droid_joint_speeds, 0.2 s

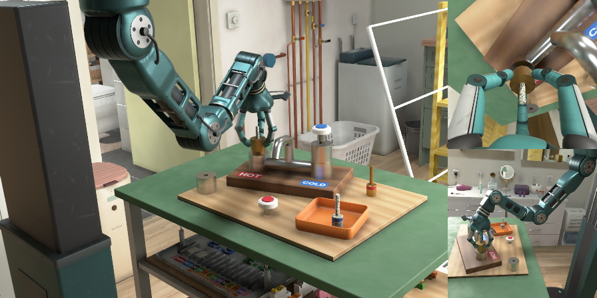R joints -14 34 88 11 -84 165, 589 147 129, 0 0 -100, -85 -52 0, 39, tips 0 -27 152, 24 14 152, -25 14 153. Torso joints 757. Base. Camera -512 -925 631, 63 70 -32, 73 -68 -6

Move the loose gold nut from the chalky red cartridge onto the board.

[0.03, 0.02, -0.02, 0.12, -0.03, -0.17, 0.84, 0.000, 0.000, 0.000, 0.000, 0.000, 0.000, 0.000, 0.000, 0.000, 0.000, 0.000, 0.000, 0.00]
